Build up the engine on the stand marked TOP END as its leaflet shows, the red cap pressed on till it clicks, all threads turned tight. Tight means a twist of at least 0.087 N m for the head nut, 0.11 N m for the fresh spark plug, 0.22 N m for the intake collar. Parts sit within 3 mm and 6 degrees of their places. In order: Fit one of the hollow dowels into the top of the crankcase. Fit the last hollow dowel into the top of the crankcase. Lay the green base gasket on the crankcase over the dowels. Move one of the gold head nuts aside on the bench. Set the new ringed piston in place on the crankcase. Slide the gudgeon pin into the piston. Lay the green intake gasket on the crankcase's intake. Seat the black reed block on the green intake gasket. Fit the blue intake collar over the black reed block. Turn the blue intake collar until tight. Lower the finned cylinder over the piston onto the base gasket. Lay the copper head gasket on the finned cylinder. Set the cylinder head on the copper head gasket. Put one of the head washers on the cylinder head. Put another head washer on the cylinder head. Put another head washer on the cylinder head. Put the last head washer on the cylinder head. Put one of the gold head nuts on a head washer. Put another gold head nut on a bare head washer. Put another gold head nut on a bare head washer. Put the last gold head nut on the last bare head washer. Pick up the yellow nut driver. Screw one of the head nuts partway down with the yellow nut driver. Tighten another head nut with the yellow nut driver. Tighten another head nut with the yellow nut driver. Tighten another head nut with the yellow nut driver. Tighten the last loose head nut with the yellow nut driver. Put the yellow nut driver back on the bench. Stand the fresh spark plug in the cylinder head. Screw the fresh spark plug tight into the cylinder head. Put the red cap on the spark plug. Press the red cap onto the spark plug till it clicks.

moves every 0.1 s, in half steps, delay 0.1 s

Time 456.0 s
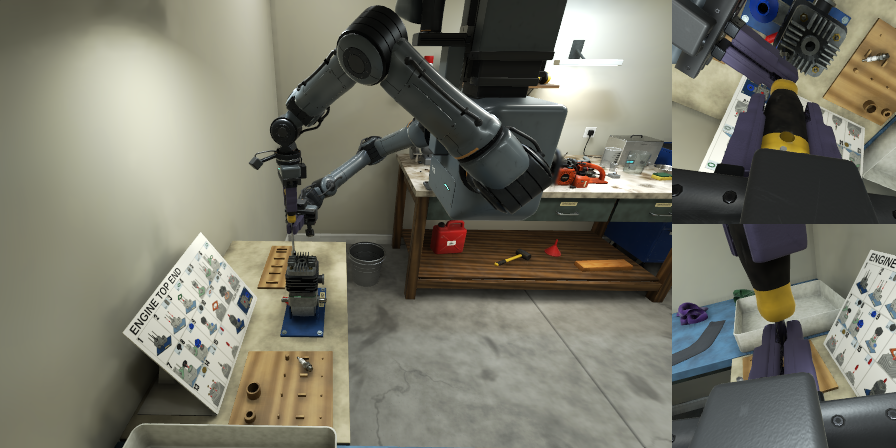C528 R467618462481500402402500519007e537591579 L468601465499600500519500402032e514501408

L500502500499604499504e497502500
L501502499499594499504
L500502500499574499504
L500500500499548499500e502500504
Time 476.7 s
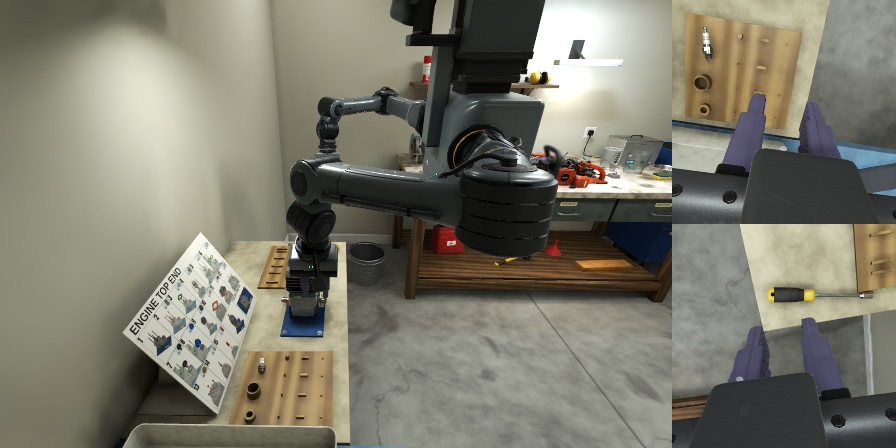C528 R492622560500597474400500502030e552550616 L488622398500597526600500498031e547542335

hold
hold
hold
hold
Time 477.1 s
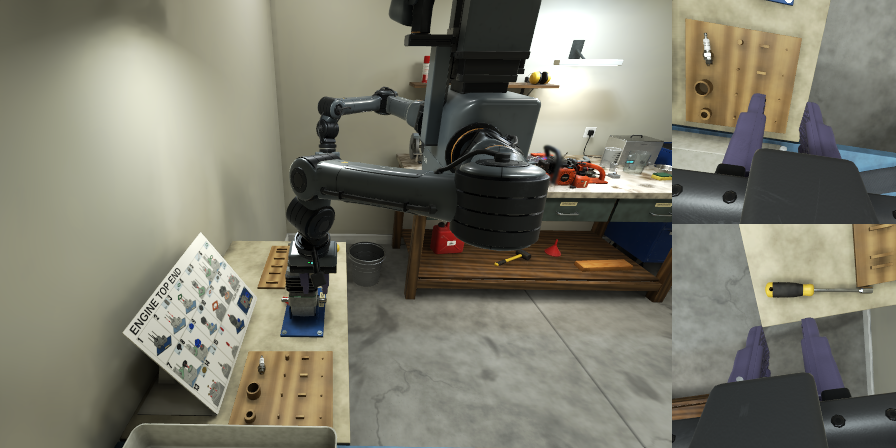C528 R492622561500597474400500502030e552550619 L488622399500597526600500498031e546542339

hold
L494510500496500499500
L487522502491498497500
L476538505486496498500
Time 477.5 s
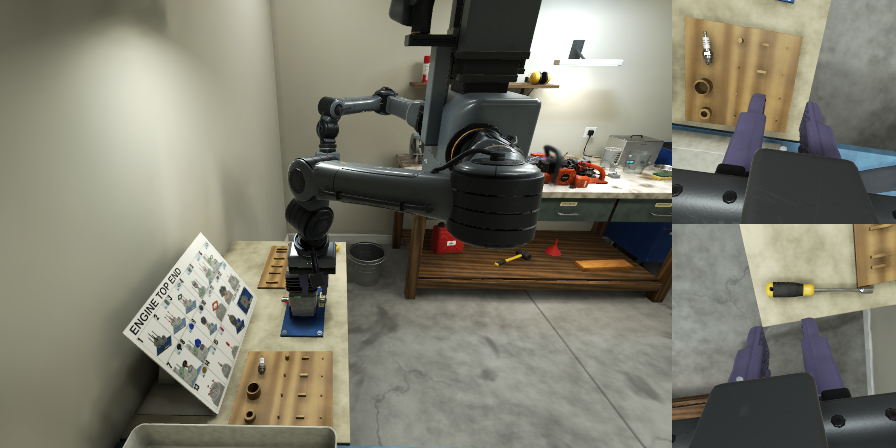C528 R492622561500597474400500502030e552550619 L487623399501597524600499498031e545541339

L469552506480494498500
L461566507476494496500
L454576508470492496500
L449582510467492497500e395506590
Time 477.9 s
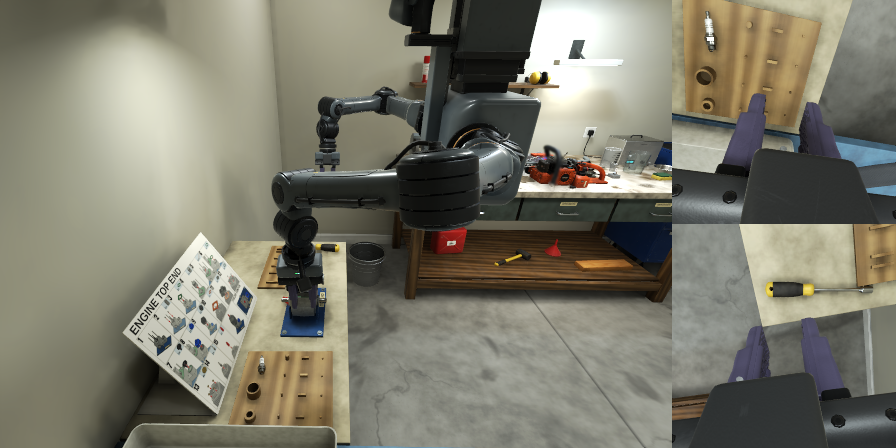C528 R492622561500597474400500502030e552550619 L480636401503600508600496503031e531540347

L448582511467492497500
L448582508466492498500
L449582510466492498500
L449582510466492498500
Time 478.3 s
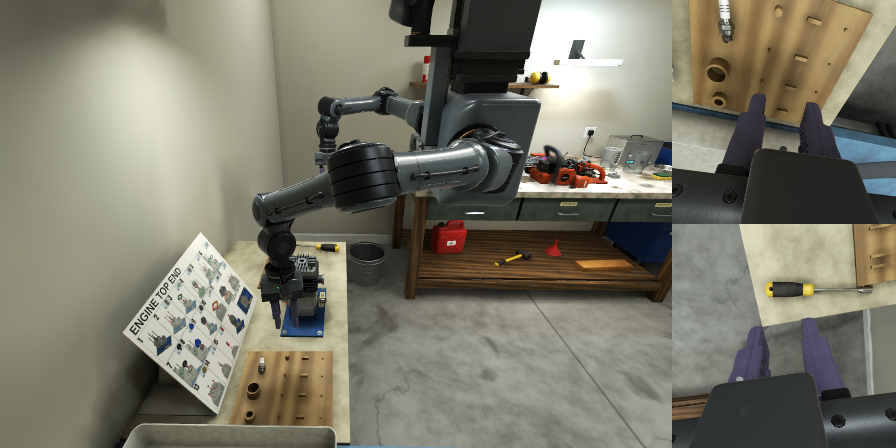C528 R492622561500597474400500502030e552550619 L468654403507598483599495510031e509545368

L448580508467492499500
L451578508467494499500
L452574507467494499500
L459564508473494499500
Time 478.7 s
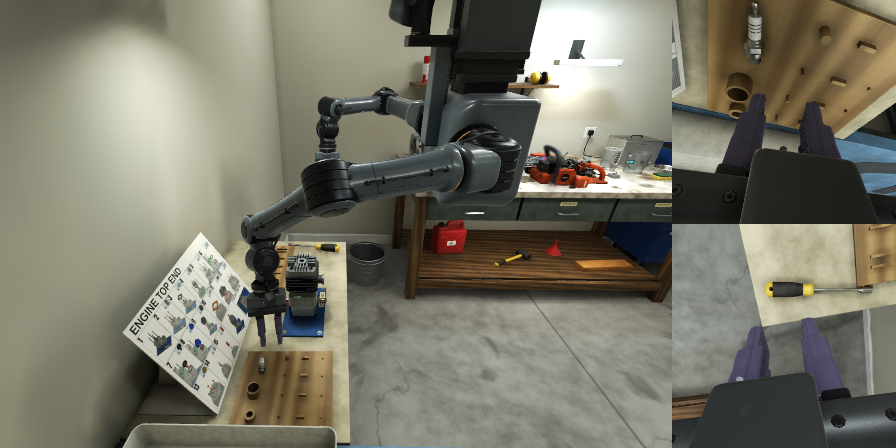C528 R492622561500597474400500502030e552550619 L457672405510591460599496516031e496559395

L466552506477496501500
L475538501483496500500
L483526503490498502500
L489512500493500502500
